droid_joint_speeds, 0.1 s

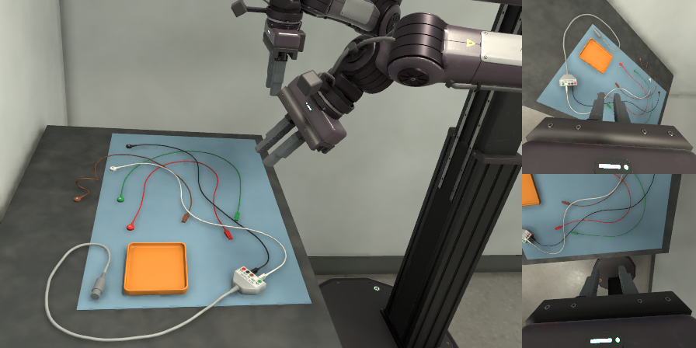R joints 15 -7 -38 93 12 -109 27, 443 31 234, 0 0 -100, 0 -100 0, 35. L joints -6 52 -11 110 -42 -35 111, 497 279 210, 57 -16 -81, 37 -83 43, 16. Torso joints 931. Camera 671 953 566, -21 -84 -49, -98 17 13

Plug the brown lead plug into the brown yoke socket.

[0.00, 0.00, -0.01, 0.01, 0.00, 0.00, 0.01, 0.68, 0.70, -0.65, -0.27, -0.47, -0.46, -0.69, 0.58, 0.85, 0.000]
